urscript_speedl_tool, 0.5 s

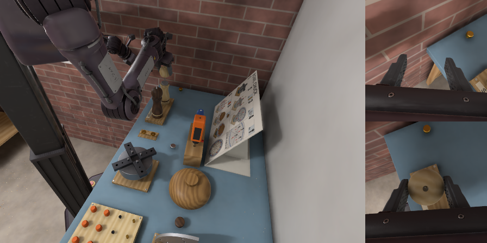R -52 469 879, 20 90 38, 88 0 -48, 53. L -187 523 1037, 57 67 47, 64 0 -77, 59. Base. Camera 680, 5 67 74, 100 -8 0

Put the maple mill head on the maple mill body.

speedl(in_tool([-0.014, -0.001, 0.029, 0.00, 0.00, 0.00]), a=5) # right
rq_move(145) # right
speedl(in_tool([0.000, 0.000, 0.000, 0.00, 0.00, 0.00]), a=5) # left
rq_move(119) # left
set_base([0.000, 0.000, 0.000])
